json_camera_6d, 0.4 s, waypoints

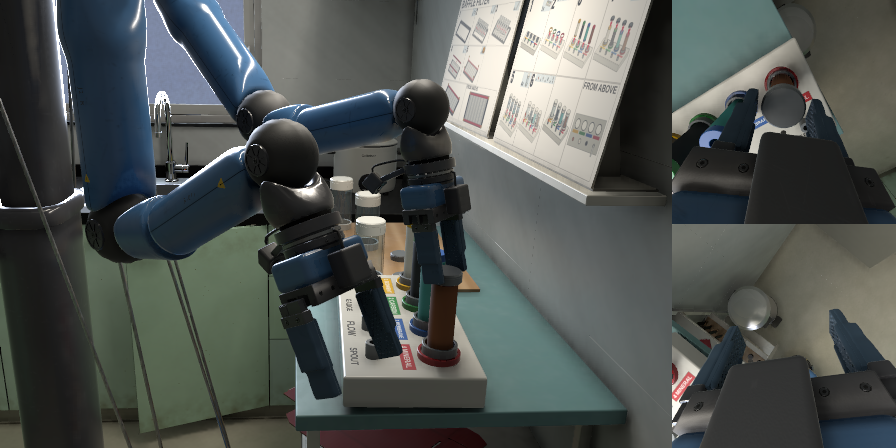R 22 141 611, 35 94 -3, -63 21 -75, 94. L 151 62 847, 17 98 14, -63 21 -75, 54. Base. Camera 486, 2 -96 -28
{"right": {"position": [0.022, 0.141, 0.611], "rotation": [0.697, -0.279, -0.660, -0.628, 0.206, -0.751], "gripper": 0.094}, "left": {"position": [0.151, 0.062, 0.847], "rotation": [0.761, -0.040, -0.648, -0.627, 0.212, -0.750], "gripper": 0.054}, "base": [0.000, 0.000, 0.000]}

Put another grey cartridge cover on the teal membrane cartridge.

{"right": {"position": [0.022, 0.140, 0.611], "rotation": [0.697, -0.279, -0.660, -0.628, 0.206, -0.751], "gripper": 0.094}, "left": {"position": [0.152, 0.051, 0.845], "rotation": [0.761, -0.040, -0.648, -0.627, 0.211, -0.750], "gripper": 0.053}, "base": [0.000, 0.000, 0.000]}
